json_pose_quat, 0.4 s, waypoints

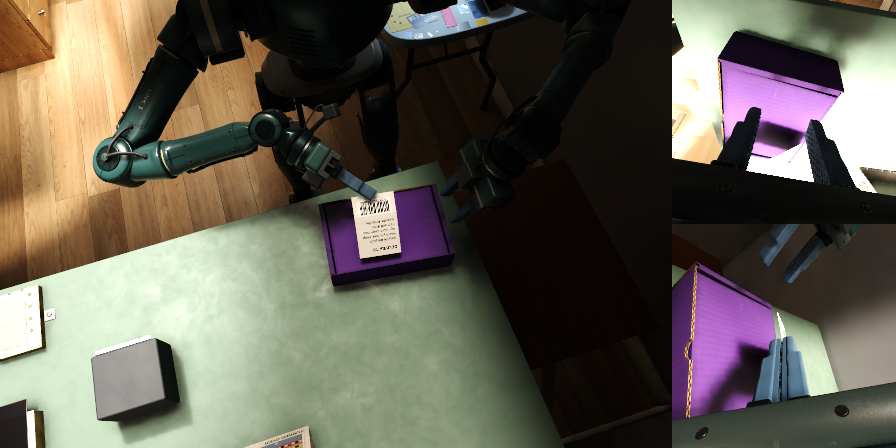R 437 -30 458, 69 65 -30, 43 -5 90, 0. L 498 108 447, -2 -42 -91, 100 -6 1, 44. Base. Camera 817 -151 1259, -39 6 -92, 27 96 -6
{"right": {"position": [0.437, -0.030, 0.458], "rotation": [0.139, 0.440, 0.675, 0.575], "gripper": 0.000}, "left": {"position": [0.498, 0.108, 0.447], "rotation": [0.151, 0.713, 0.667, -0.154], "gripper": 0.044}, "base": [0.000, 0.000, 0.000]}

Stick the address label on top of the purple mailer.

{"right": {"position": [0.431, -0.026, 0.422], "rotation": [0.122, 0.454, 0.677, 0.567]}, "left": {"position": [0.500, 0.088, 0.444]}}
